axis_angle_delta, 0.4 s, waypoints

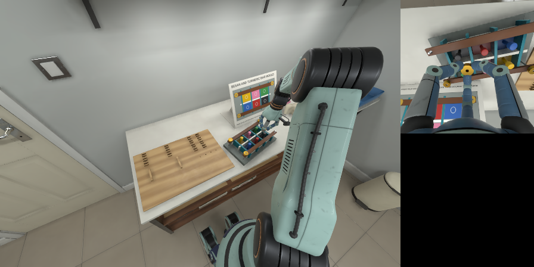R 360 -385 933, 0 0 -100, 53 85 0, 19, tips 0 -16 147, 15 9 146, -16 10 147. Base. Head -26 49. Camera 45 176 1485, 60 -29 -75, -43 -90 0

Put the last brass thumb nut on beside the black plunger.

position: -1.6 -8.2 -0.8; rotation: -0.01 0.01 1.00 44.0; gripper: 0.4; thumb: 0.0 1.2 -0.6; index: -1.2 -0.7 -0.6; middle: 1.4 -0.9 -0.8
base: 0.0 0.0 0.0
head: -0.1 0.0
